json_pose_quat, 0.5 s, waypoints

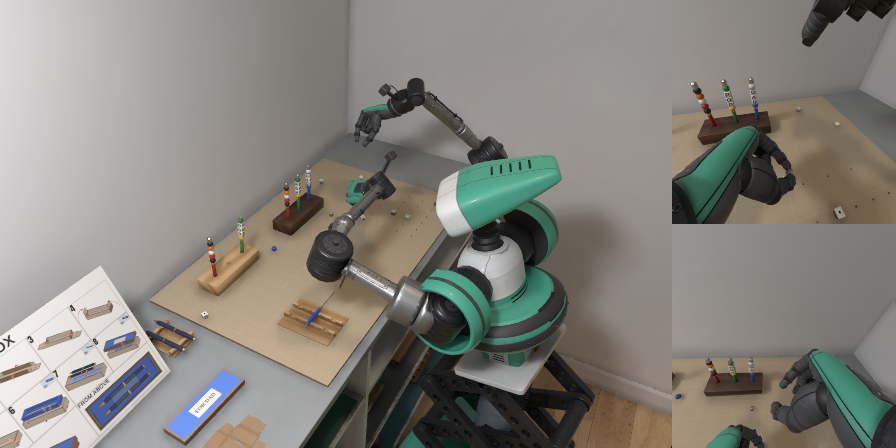R 610 -154 272, 13 45 -88, 96 -27 0, 11, tips 15 29 124, 15 66 126, 6 43 74, -10 40 66, -21 39 60. L 562 -126 98, 10 -59 -80, -98 -18 1, 1, tips 15 -34 124, 17 -56 125, 6 -44 65, -10 -41 58, -21 -40 52. Base. Camera -311 1120 1092, 51 -63 -58, -78 -63 1
{"right": {"position": [0.610, -0.154, 0.272], "rotation": [0.146, -0.772, -0.588, -0.194], "gripper": 0.011, "thumb": [0.015, 0.029, 0.124], "index": [0.015, 0.066, 0.126], "middle": [0.006, 0.043, 0.074], "ring": [-0.010, 0.040, 0.066], "little": [-0.021, 0.039, 0.060]}, "left": {"position": [0.562, -0.126, 0.098], "rotation": [0.205, 0.730, -0.607, 0.237], "gripper": 0.001, "thumb": [0.015, -0.034, 0.124], "index": [0.017, -0.056, 0.125], "middle": [0.006, -0.044, 0.065], "ring": [-0.010, -0.041, 0.058], "little": [-0.021, -0.040, 0.052]}, "base": [0.000, 0.000, 0.000]}

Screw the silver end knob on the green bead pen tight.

{"right": {"position": [0.610, -0.154, 0.273]}, "left": {"position": [0.600, -0.016, 0.124], "rotation": [0.156, 0.829, -0.467, 0.265], "gripper": 0.000, "thumb": [0.016, -0.045, 0.120], "index": [0.018, -0.045, 0.121], "middle": [0.006, -0.044, 0.064], "ring": [-0.010, -0.042, 0.056], "little": [-0.021, -0.041, 0.052]}}
